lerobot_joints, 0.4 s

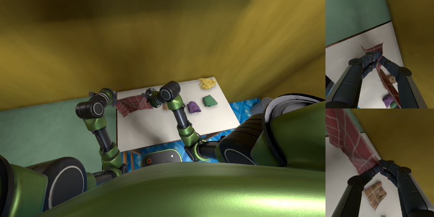R joints -23 2 134 27 -111 44, 495 3 283, 75 31 -58, 65 -44 61, 0, tips 0 -5 147, 12 6 148, -12 7 148. L joints 4 -6 143 19 -76 151, 496 214 284, 43 3 -90, 81 -45 37, 0, tips 0 4 146, 12 -5 148, -12 -5 147. Torso joints 647. Base. Head -11 63. Camera 95 -12 853, 45 -9 -89, -19 -98 0
{"right_j1.pos": -22.6, "right_j2.pos": 1.9, "right_j3.pos": 134.1, "right_j4.pos": 27.0, "right_j5.pos": -111.0, "right_j6.pos": 44.4, "right_grip.pos": 0, "right_thumb_x.pos": 0.0, "right_thumb_y.pos": -5.2, "right_thumb_z.pos": 146.6, "right_index_x.pos": 11.5, "right_index_y.pos": 5.5, "right_index_z.pos": 148.1, "right_middle_x.pos": -11.5, "right_middle_y.pos": 7.1, "right_middle_z.pos": 147.6, "left_j1.pos": 3.7, "left_j2.pos": -5.6, "left_j3.pos": 143.0, "left_j4.pos": 19.0, "left_j5.pos": -76.3, "left_j6.pos": 151.2, "left_grip.pos": 0, "left_thumb_x.pos": 0.0, "left_thumb_y.pos": 4.5, "left_thumb_z.pos": 146.5, "left_index_x.pos": 11.5, "left_index_y.pos": -5.1, "left_index_z.pos": 148.1, "left_middle_x.pos": -11.5, "left_middle_y.pos": -5.0, "left_middle_z.pos": 146.7, "t1.pos": 647.4, "forward.pos": 0.0, "left.pos": 0.0, "turn_left.pos": 0.0, "pan.pos": -11.0, "tilt.pos": 62.9}

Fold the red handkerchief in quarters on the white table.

{"right_j1.pos": -22.6, "right_j2.pos": 1.9, "right_j3.pos": 134.1, "right_j4.pos": 27.0, "right_j5.pos": -111.0, "right_j6.pos": 44.4, "right_grip.pos": 0, "right_thumb_x.pos": 0.0, "right_thumb_y.pos": 8.4, "right_thumb_z.pos": 140.3, "right_index_x.pos": 11.5, "right_index_y.pos": -5.6, "right_index_z.pos": 143.1, "right_middle_x.pos": -11.5, "right_middle_y.pos": -3.1, "right_middle_z.pos": 143.0, "left_j1.pos": 3.7, "left_j2.pos": -5.6, "left_j3.pos": 143.0, "left_j4.pos": 19.0, "left_j5.pos": -76.3, "left_j6.pos": 151.2, "left_grip.pos": 0, "left_thumb_x.pos": 0.0, "left_thumb_y.pos": -9.4, "left_thumb_z.pos": 139.6, "left_index_x.pos": 11.5, "left_index_y.pos": 7.5, "left_index_z.pos": 142.6, "left_middle_x.pos": -11.5, "left_middle_y.pos": 4.1, "left_middle_z.pos": 142.8, "t1.pos": 647.4, "forward.pos": 0.0, "left.pos": 0.0, "turn_left.pos": 0.0, "pan.pos": -11.1, "tilt.pos": 62.9}
